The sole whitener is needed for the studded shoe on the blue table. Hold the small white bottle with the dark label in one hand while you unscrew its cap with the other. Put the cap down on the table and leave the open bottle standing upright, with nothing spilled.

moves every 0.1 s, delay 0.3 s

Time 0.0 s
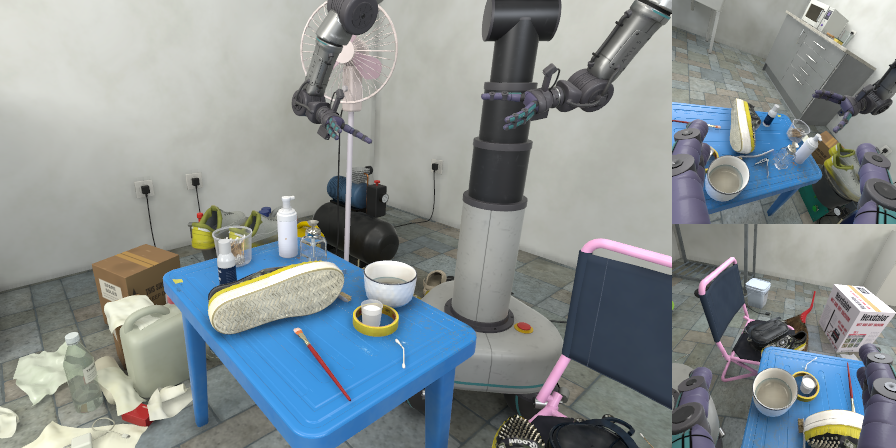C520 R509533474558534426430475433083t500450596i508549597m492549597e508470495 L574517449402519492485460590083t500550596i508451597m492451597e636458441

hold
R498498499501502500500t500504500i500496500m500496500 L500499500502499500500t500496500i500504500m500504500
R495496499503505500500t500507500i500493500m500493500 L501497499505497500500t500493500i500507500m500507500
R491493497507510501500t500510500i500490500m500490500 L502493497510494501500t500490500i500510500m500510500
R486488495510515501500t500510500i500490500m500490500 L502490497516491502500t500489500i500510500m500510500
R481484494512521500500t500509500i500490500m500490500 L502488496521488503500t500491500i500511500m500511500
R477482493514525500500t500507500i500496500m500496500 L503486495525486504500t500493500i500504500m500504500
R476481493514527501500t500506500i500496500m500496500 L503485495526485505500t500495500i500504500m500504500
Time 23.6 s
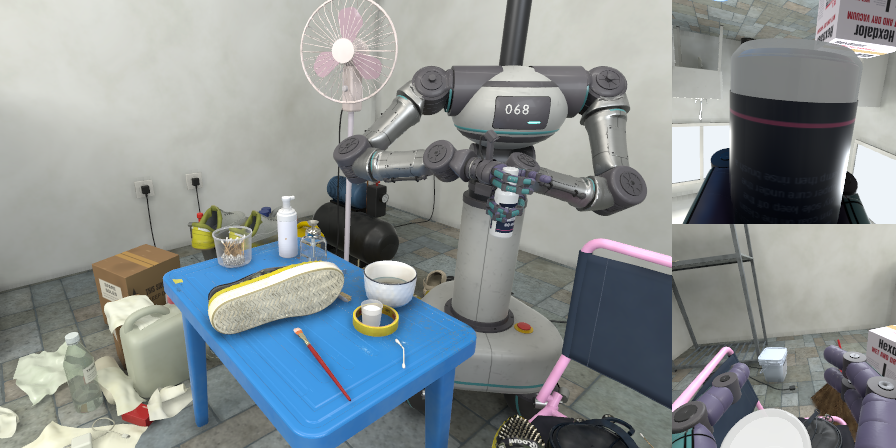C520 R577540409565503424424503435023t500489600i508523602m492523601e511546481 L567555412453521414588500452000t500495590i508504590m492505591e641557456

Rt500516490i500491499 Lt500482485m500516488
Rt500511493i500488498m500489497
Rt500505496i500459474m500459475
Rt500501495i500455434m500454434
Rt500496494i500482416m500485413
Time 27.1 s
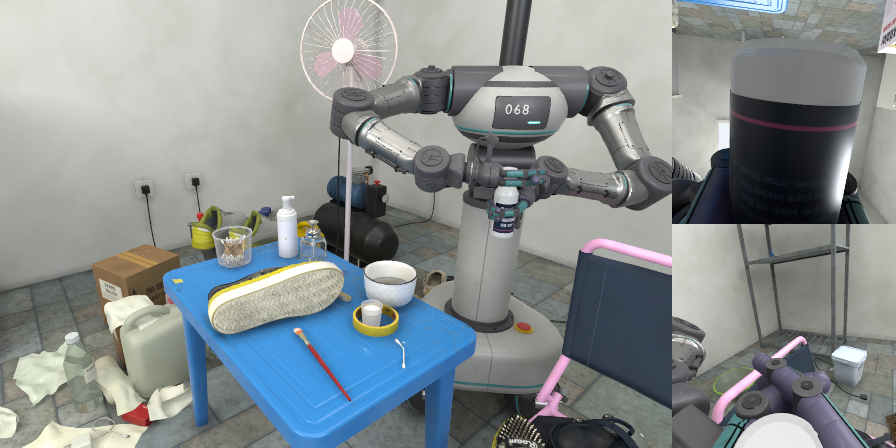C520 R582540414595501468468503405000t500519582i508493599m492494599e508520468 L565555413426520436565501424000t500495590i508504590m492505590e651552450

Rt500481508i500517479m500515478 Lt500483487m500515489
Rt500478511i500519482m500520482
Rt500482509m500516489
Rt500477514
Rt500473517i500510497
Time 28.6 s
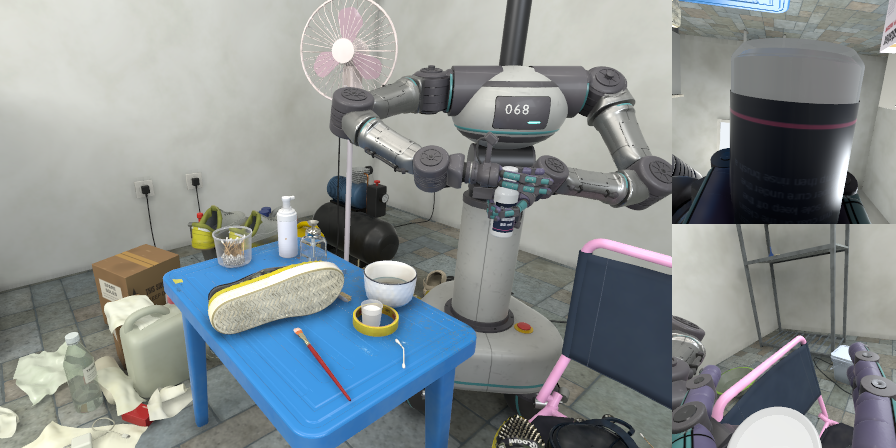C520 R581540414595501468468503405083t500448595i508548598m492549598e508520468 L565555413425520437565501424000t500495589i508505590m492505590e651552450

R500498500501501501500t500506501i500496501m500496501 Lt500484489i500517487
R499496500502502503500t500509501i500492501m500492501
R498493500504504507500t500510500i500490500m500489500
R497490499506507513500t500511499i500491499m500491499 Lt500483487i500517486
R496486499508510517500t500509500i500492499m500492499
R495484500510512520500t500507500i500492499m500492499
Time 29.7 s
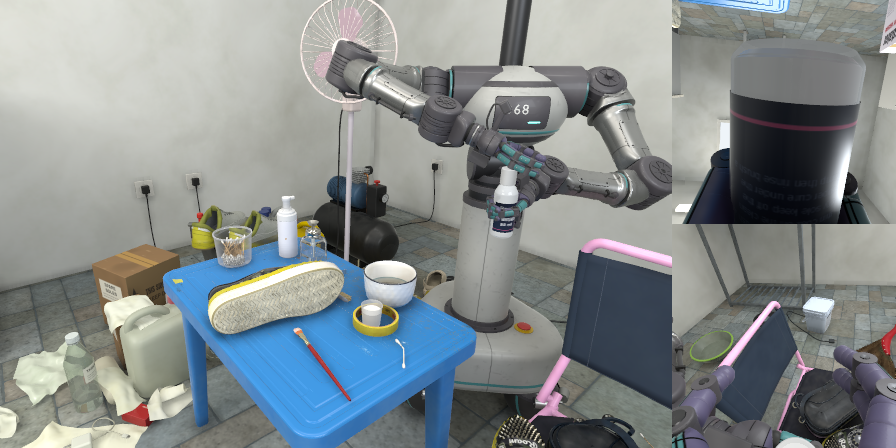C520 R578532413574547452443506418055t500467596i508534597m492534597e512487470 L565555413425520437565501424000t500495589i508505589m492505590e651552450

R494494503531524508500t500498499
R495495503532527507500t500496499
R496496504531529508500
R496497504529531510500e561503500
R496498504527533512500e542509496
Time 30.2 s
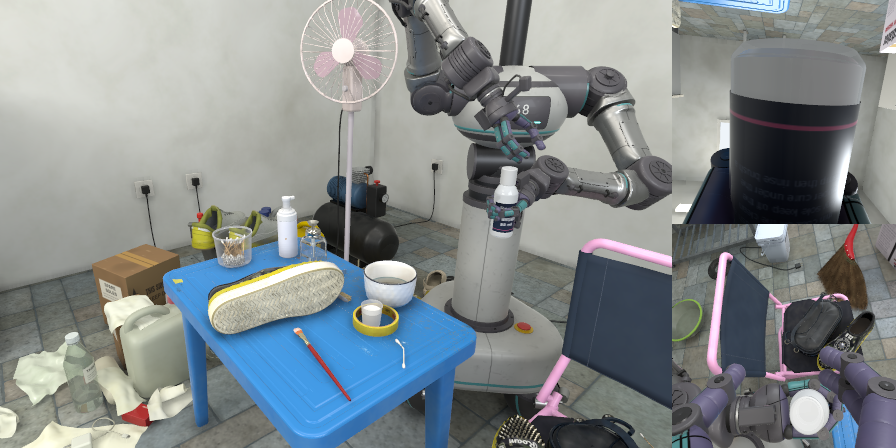C520 R575528414547579461417524450049t500469596i508529597m492528597e549460474 L565555413425520437565501424000t500495589i508505589m492505590e651552450

R496499504523532513500e526511493
R497499504519529514500e516510492
R498499503514524512500e508509491
R498499502509517508500
R499500501505509504500e500503496
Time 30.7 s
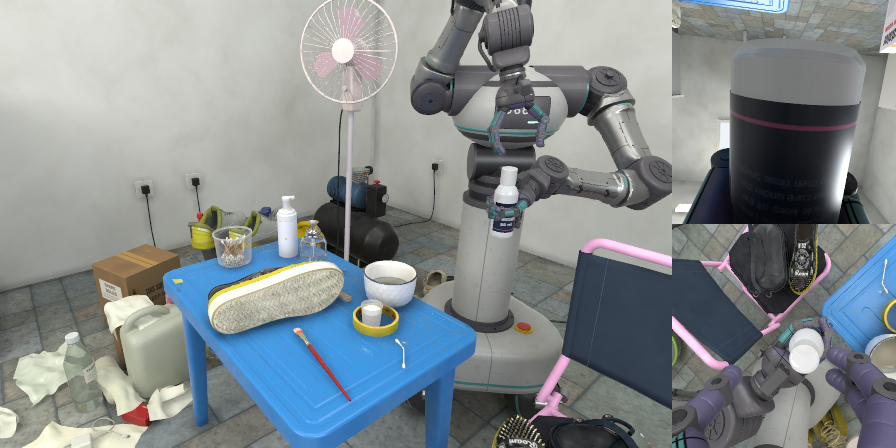C520 R571527417509599491403510521050t500469596i508530597m492530597e571464472 L565555413425520437565501424000t500495589i508505589m492505590e651552450

R500500501
R500500501500501500500
hold
hold
R500501500500503500500t500504500i500497500m500497500
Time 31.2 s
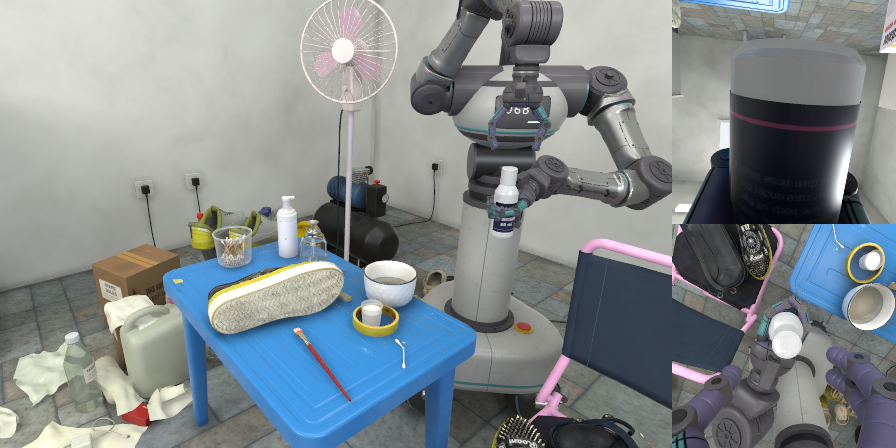C520 R571527418500600500407500537050t500469596i508530597m492530597e571465470 L565555413425520437565501424000t500495589i508505589m492505590e651552450

R499503500500507500500t500505500i500495500m500495500e497501498 L500499500499500501500
R499505500500512500500t500505500m500495500e494500497 L500499499498500502500
R500507500500518500500t500504500e493500496 L499499499498500502500
R500509500500522500500t500516497i500488498m500488498e493501495 L499499499498500501500
R499511499500524499500t500502500i500498500m500498500e494503495 L499500499498500501500
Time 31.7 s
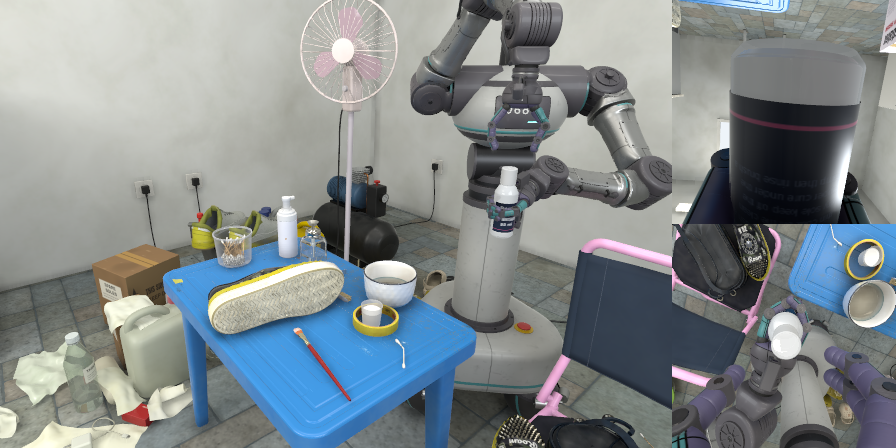C520 R571528418500600499410500544043t500473596i508527597m492527597e570465470 L565555413425519436565501424000t500495589i508505589m492505590e651552451

R499513500501521499500t500497500i500501500m500501500e495504494 L499499499498500501500
R500513500501515500500e496503494
R500511500500509500500e496503495
R500510500500504500500e497503496
R500507500e498502497
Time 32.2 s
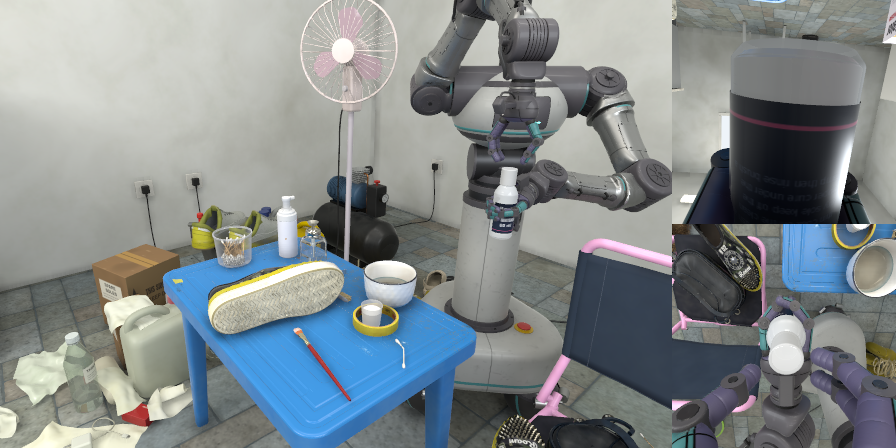C520 R570534417500600500434500575034t500478595i508523597m492522596e567467467 L564555413425515436565500424000t500495589i508505589m492505590e651553452

R500504500t500501500i500498500m500498500
Rt500505500i500495500m500495500
hold
Ri500495500m500495500
Rt500504500i500495500m500495500
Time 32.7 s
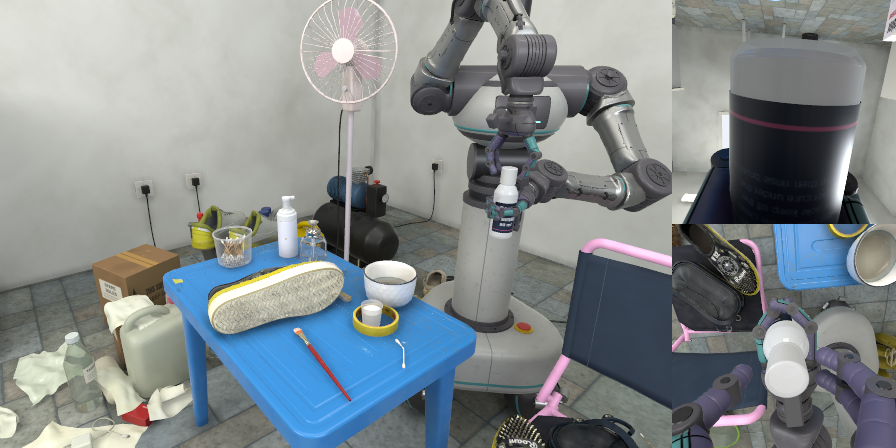C520 R570538417500600500438500579036t500476595i508523597m492523596e566468465 L564555413425515436565500424000t500495589i508505589m492505590e651553452

Rt500504500i500495500m500495500
Rt500504500i500495500m500496500
Rt500504500i500495500m500500501
Rt500504501i500495500m500501500
Rt500506498i500494498m500493498
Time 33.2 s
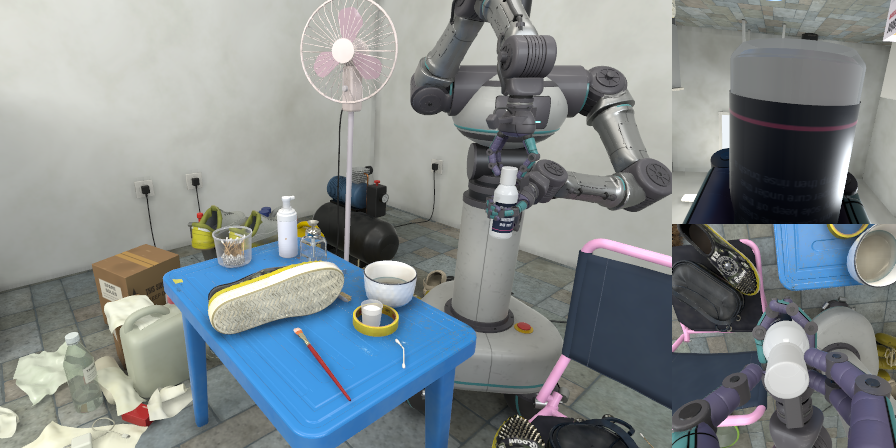C520 R570538417500600500438500579022t500483595i508516597m492516597e566468465 L564555413425515436565500424000t500495589i508505589m492505590e651553452

Rt500521489i500482492m500480492
Rt500532475i500472483m500471484
Rt500533471i500470480m500470481
Rt500532474i500471482m500471483
Rt500527482i500475487m500475488
Rt500525484i500476488m500476489
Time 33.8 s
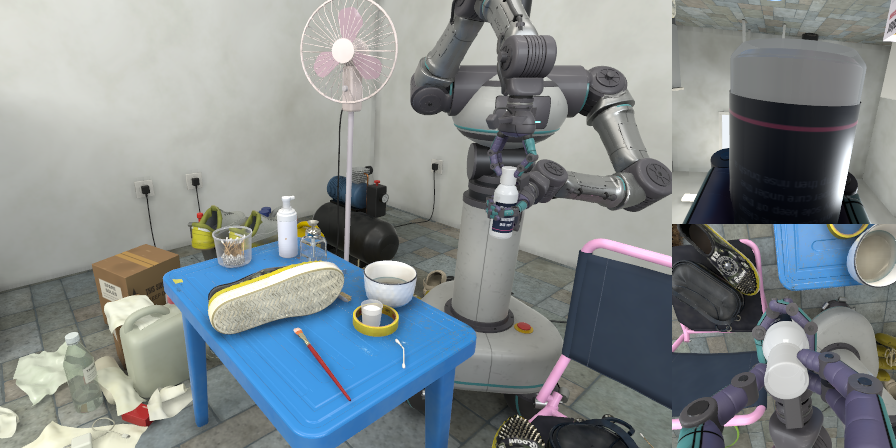C520 R570538417500600501438500579015t500487595i508513596m492514596e566468465 L564555413425515436565500424000t500495589i508505589m492505590e651553452

hold
R500499501500499500500m500476488
R500499501500490500500
R500499500499479500500
R500499500499466500500 L500500500500500501500
R500499500500454500500
R500499500500449500500
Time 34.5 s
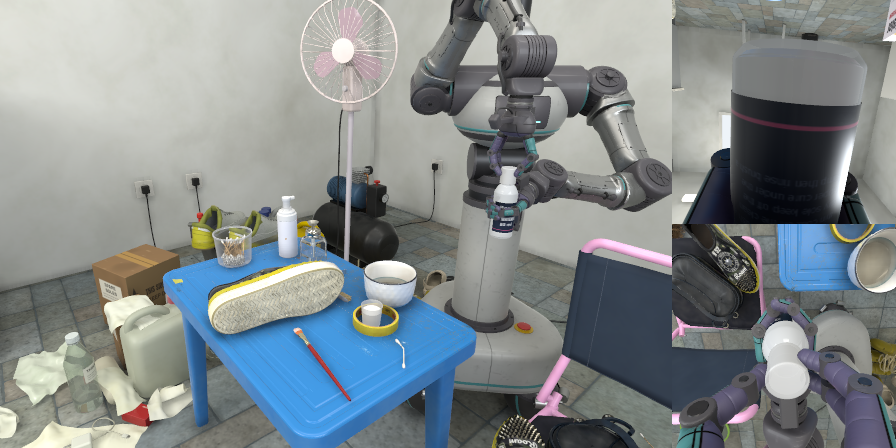C520 R570538417500600500427500568015t500487595i508513596m492514597e565467465 L564555413425515436565499424000t500495589i508505589m492505590e651553452

R500499500500448500500
R500498501500448500500e480502496
R500498501500448500500 Lt500482487i500517488
R500498500500449500500
R500498500500449500500i500476487
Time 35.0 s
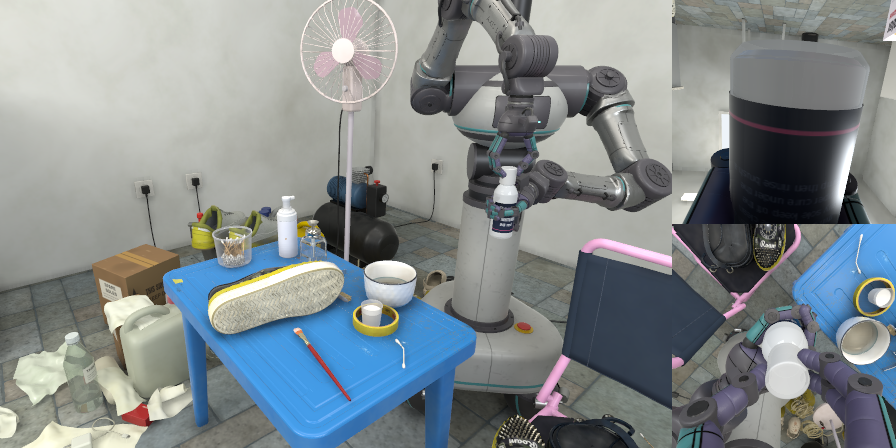C520 R570538418500600500404500472015t500487595i508513597m492514597e556468464 L564555413425515436565500424000t500495589i508505589m492505590e651553452

R500498500500448500500 Li500518486
R500498500500448500500t500528480i500473484m500473485
R500498500500448500500t500530477i500471482m500471483e482507496
R500498500500448500500t500532473i500469479m500469481
R500498500500448500500
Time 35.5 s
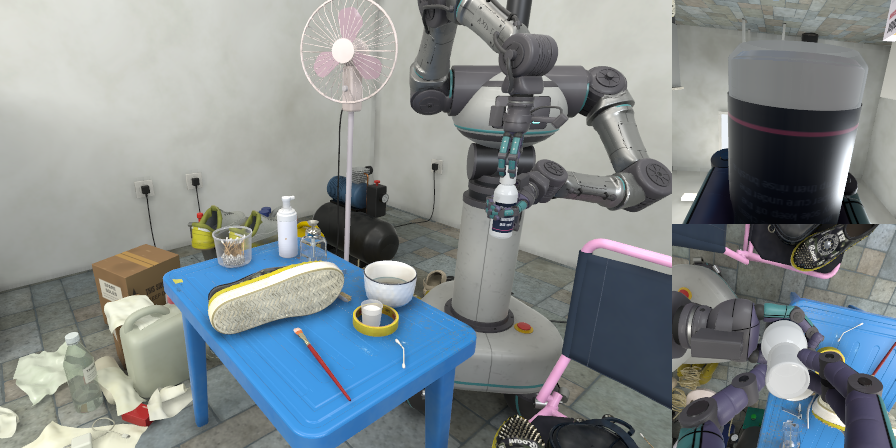C520 R570538417499600500460500408015t500487595i508513597m492514597e548470462 L564554413425515436565500424000t500495589i508504590m492505590e651553452

R500498500500448500500
R500498500500448500500
R500497500500448500500
R500497500501449500500e488510496
R500497500501449500500
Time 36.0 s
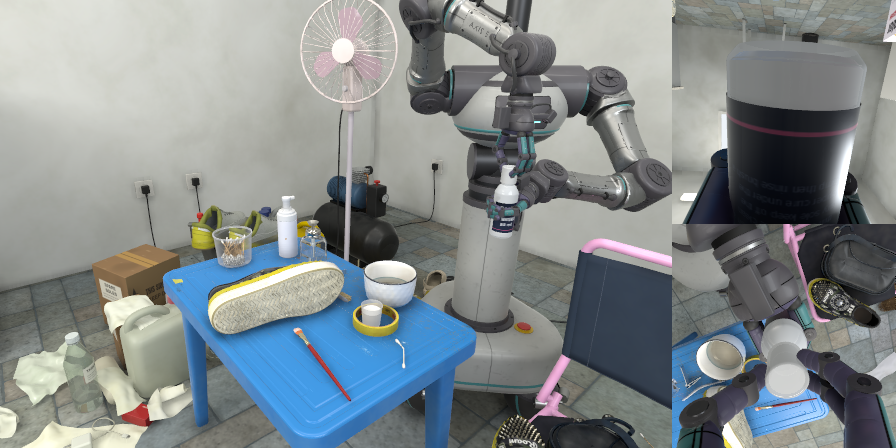C520 R570537418500600499554500416015t500487595i508513596m492514597e540474460 L564554412425515436565500424000t500495589i508504590m492505590e651553452

R500498500500448500500
R501498500500448500500 Lt500482486m500514491
R501497500500448500500
R500497500500448500500e492510497
R500497500500448500500
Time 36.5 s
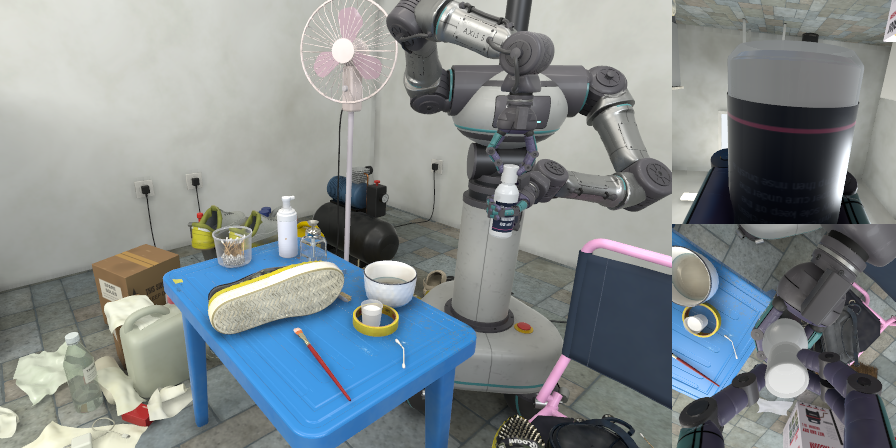C520 R570537418500600500600500498015t500487595i508513596m492514597e535479458 L564554412425515436565500424000t500495589i508504590m492505590e651553452

R500497500500448500500
R501497500499448500500
R500497500499448500500
R500497500500448500500e496508498
R500497500500449500500
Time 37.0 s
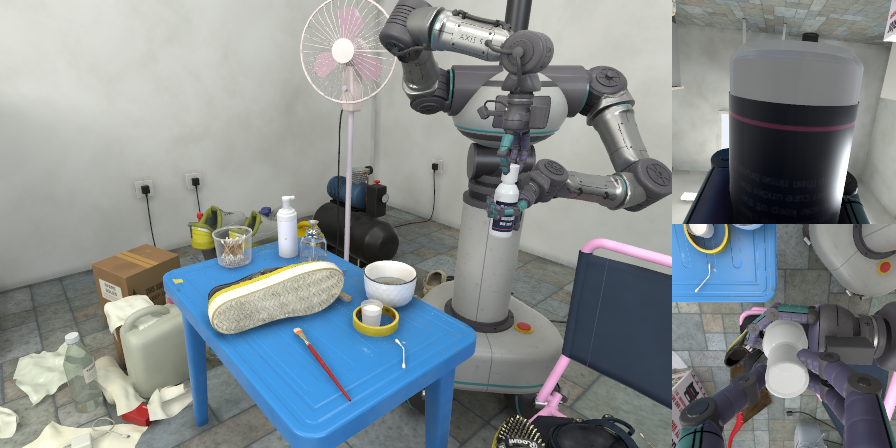C520 R570537417500600500550500587015t500487595i508513596m492514597e532483456 L564554413425515436565500424000t500495589i508504590m492505590e651553452

R500497500500459500500
R500498501500472500500t500531476i500470481m500471483
R500500500500486500500t500526483i500475485m500475487
R500500500t500525485i500476487m500477489
hold
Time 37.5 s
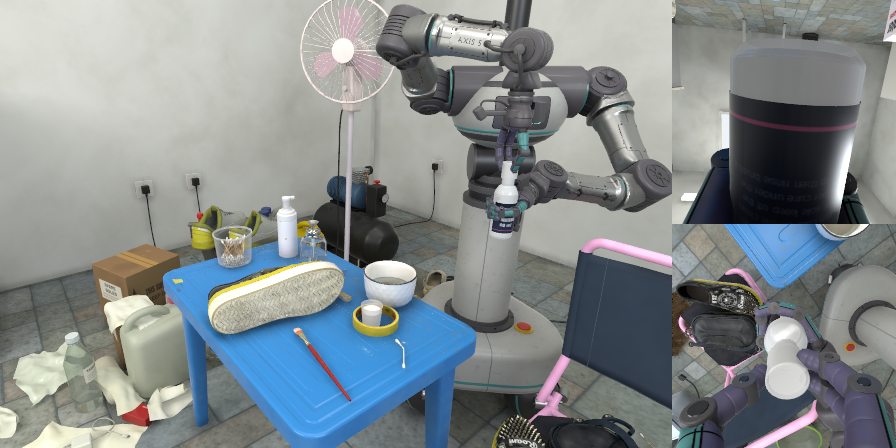C520 R570536417501600500479500598015t500487595i508513596m492514597e530486456 L564555413425514436565500424000t500495589i508504590m492505590e651553452

hold
R500497500
R500493500
R496490500
R490488499500501500500
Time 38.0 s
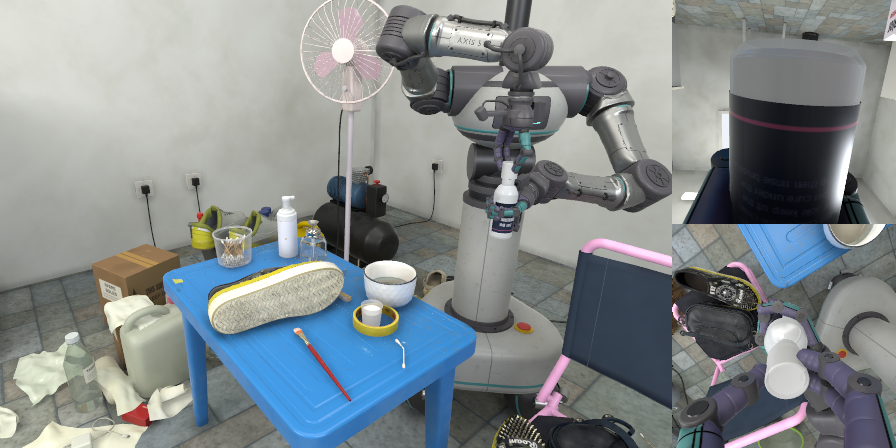C520 R570535417500600500478500598015t500487595i508513596m492514597e530486456 L564555413425514436565500424000t500495589i508504590m492505590e651554452

R478489497500503500500
R467491495500506500500e482503508 Lt500483488i500518485m500515490
R458495493500507500500
R453500493501508500500
R456508494501509499500
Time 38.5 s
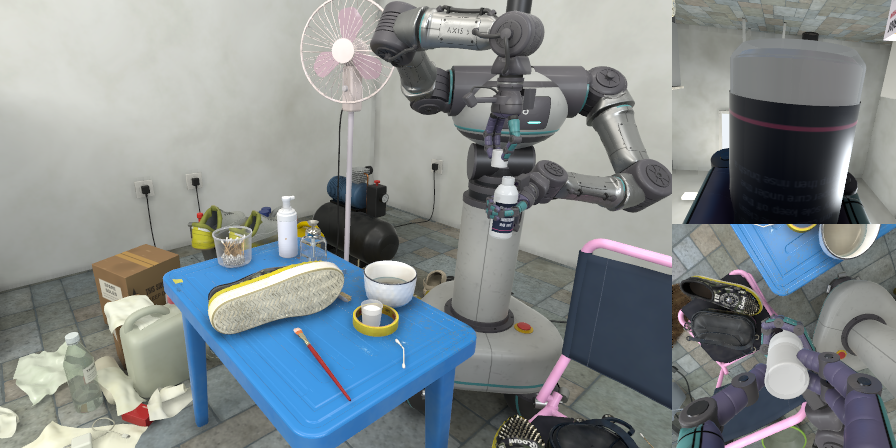C520 R561530416500600500483500598015t500487595i508513596m492514597e525485459 L564555413425514436565500424000t500495589i508504590m492505590e651553452

R462516494500509499500
R473528495500508500500
R484538498501508500500
R493546499501509500500e494522497 Lt500482486
R498550500500509500500
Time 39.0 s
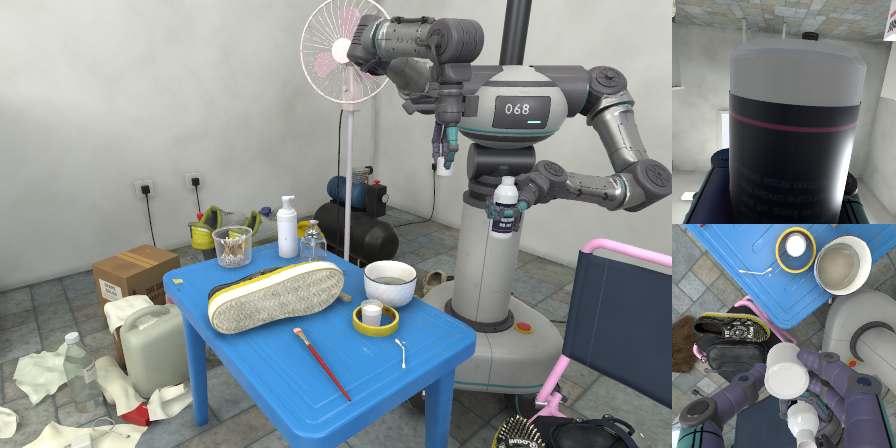C520 R540537412502600501498499600015t500487595i508513596m492514597e516490463 L564555413425514436565500424000t500495590i508505590m492505590e651553452

R500551500500508500500
R500551500501508500500
R500552500501509499500
R500552500500508499500
R500551500500508500500e508530493 Le499500500
